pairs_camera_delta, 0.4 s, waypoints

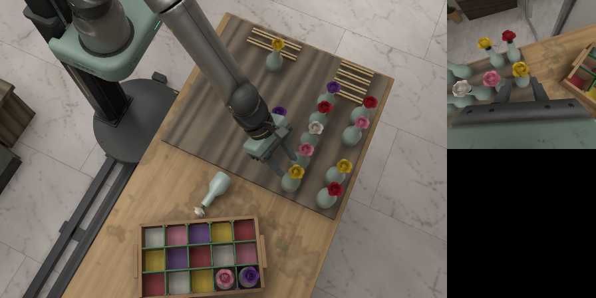R 152 37 1006, 51 65 56, -65 72 -25, 42. Base. Camera 1946, 0 -33 -94

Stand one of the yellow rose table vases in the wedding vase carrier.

position x=+24 y=+31 z=+26 rotation rx=-0.1 ry=+0.1 rz=-0.1 | base forward=+0 left=+0 turn_left=+0.0
